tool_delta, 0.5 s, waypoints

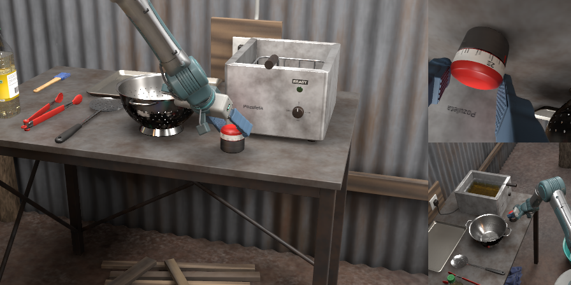R 25 565 1445, 34 70 62, -88 0 48, 61. Camera 1422, 0 39 92, 100 0 0

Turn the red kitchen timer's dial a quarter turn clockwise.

R504501508510501512485
